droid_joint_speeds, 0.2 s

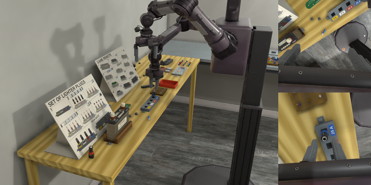R joints 92 22 -112 88 -69 2 84, 496 -91 895, 0 0 -100, -95 31 0, 32. L joints 141 26 -129 100 -70 42 113, 488 148 1165, 0 0 -100, -69 -73 0, 110. Torso joints 780. Base. Camera 51 1724 1661, 27 -88 -40, -96 -29 1

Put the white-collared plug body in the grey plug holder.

[0.06, -0.02, -0.07, 0.02, 0.05, 0.05, -0.40, 0.71, -0.02, 0.01, 0.00, 0.02, 0.02, -0.03, 0.02, 0.00, 0.013, 0.000, 0.000, 0.00]
